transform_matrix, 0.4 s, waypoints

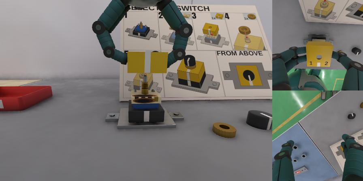R 489 -235 176, 0 0 -100, 0 100 0, 126, tips 0 -75 146, 12 74 147, -12 74 147. L 367 129 95, 0 0 -100, 49 -87 0, 52, tips 0 38 136, 12 -31 131, -12 -31 130. Base. Camera 172 42 104, 86 44 -24, 45 -89 0
right matrix: -1.000 0.000 0.001 0.489 0.000 1.000 0.000 -0.235 -0.001 0.000 -1.000 0.176; gripper: 0.126; thumb: 0.000 -0.075 0.146; index: 0.012 0.074 0.147; middle: -0.012 0.074 0.147
left matrix: 0.874 0.485 0.003 0.367 0.485 -0.874 0.000 0.129 0.003 0.001 -1.000 0.095; gripper: 0.052; thumb: 0.000 0.038 0.136; index: 0.012 -0.031 0.131; middle: -0.012 -0.031 0.130
base: 0.000 0.000 0.000

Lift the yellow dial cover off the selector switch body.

right matrix: -1.000 0.000 0.001 0.489 0.000 1.000 0.000 -0.234 -0.001 0.000 -1.000 0.176
left matrix: 0.875 0.485 0.003 0.363 0.485 -0.875 -0.003 0.180 0.001 0.004 -1.000 0.110; gripper: 0.036; thumb: 0.000 0.030 0.134; index: 0.012 -0.027 0.129; middle: -0.012 -0.026 0.129
